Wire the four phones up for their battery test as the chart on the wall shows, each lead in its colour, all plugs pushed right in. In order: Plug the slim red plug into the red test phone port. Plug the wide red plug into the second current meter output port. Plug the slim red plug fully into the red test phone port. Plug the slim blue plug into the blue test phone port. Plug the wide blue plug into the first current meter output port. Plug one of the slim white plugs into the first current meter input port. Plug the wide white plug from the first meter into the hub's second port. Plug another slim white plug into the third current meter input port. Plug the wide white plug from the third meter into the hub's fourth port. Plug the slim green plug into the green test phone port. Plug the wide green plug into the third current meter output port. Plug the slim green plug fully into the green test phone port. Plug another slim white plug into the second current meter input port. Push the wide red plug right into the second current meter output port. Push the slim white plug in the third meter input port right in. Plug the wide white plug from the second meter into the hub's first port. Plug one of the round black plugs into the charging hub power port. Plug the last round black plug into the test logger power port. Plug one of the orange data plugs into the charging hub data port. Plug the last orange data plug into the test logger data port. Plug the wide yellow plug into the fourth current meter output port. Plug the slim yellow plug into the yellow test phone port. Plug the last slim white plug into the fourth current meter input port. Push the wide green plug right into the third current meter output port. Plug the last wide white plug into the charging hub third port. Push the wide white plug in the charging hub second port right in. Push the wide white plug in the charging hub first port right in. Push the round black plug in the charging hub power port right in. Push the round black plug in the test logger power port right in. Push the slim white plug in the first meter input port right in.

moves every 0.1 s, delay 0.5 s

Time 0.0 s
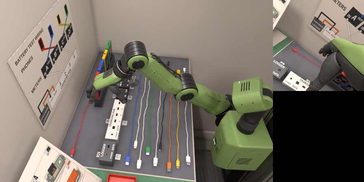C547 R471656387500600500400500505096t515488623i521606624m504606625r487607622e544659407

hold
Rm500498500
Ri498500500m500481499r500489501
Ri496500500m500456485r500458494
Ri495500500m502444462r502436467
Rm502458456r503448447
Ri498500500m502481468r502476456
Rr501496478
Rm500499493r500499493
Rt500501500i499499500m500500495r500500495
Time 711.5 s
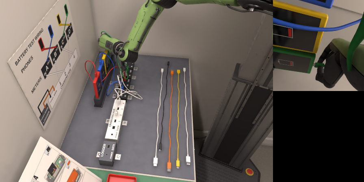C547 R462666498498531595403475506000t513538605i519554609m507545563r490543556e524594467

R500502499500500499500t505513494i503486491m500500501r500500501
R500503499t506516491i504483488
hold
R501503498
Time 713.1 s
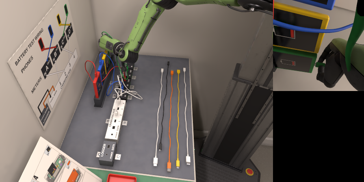C547 R463667497499532595403476507000t512540605i519555609m507545562r490543555e525595467

R501505498499500499500
R501505498t509516491
R502503500
R503503500
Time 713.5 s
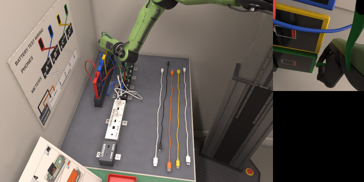C547 R463667497499532595403476507000t511540605i519555609m507545562r490543555e525595467

hold
R503503499
R503504498
R502504498
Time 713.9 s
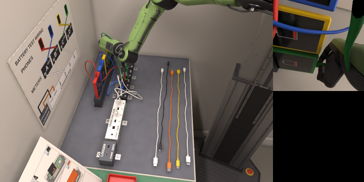C547 R462668497500533594403477508000t511540605i519555609m507545562r490543555e525596467

R501504498
hold
R501504499499499499500
R501505500
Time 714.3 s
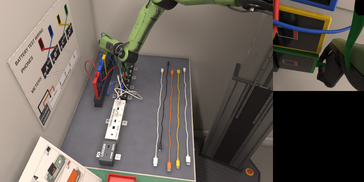C547 R463668497499533594403476508000t511541604i519555609m507545562r490543555e525596467

hold
R502505499
hold
R503505499
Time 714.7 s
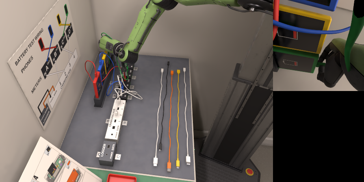C547 R463668497500533594403477508000t511541605i519555609m507545562r490543555e525596467

hold
R502505498
hold
hold
R501504498t505508496i502489494
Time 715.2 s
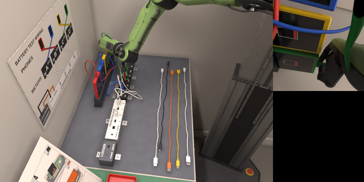C547 R463668497499534594403477508000t511541604i519555609m507545562r490543555e525596467

R501504499500500499500t500499500i500499500
R500503498t500498500i500501500
R499501499t501497500i500502499
R499498501t501497500i500503499
R500497501501500500500t502492501i499508499m500499503r500499502
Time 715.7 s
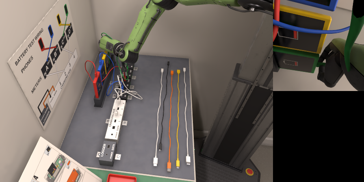C547 R463668497499534594403476508000t510541604i519555609m507545562r490543555e525596467

R500498500t504485502i498516499m500499506r500499505
R500499500t504488500i498513499m500500507r500499505
Rt504490502m500500506r500499505
Rt503496501i500501500m500500506r500499505
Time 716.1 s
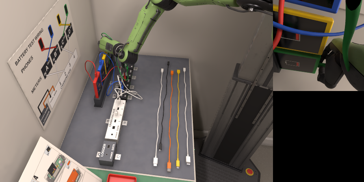C547 R462669497500534594403477508000t510538605i518558609m507545562r490543555e525596467

Rt502497501m500500502r500499504
Rm499500503r500499504
Rm499500503r500499502
hold
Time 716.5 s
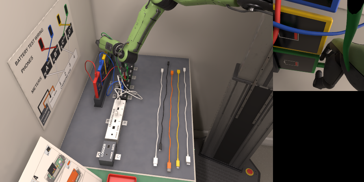C547 R462669497500533594403477508018t514525606i517572608m507544569r490542560e525596467

Rm500500503
hold
R500500499
R499498495501501500500
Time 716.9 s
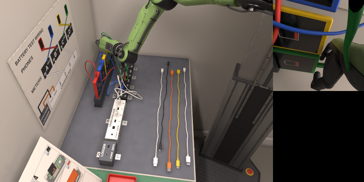C547 R462669497500533594403477508021t516521607i517572608m506544573r490541565e525596467

R499495489502502500500m500501500
R499491483504503501500
R499486479505504502500m500500498
R500480477507507503500
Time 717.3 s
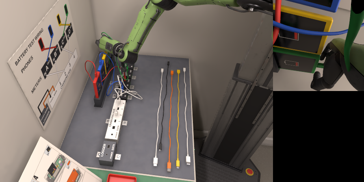C547 R462669497500533594403477508021t516521607i517572608m506543576r490540566e525596467

R501476476508509503500
R502474475508511502500
R503475477507511501500
R503484486504507500500
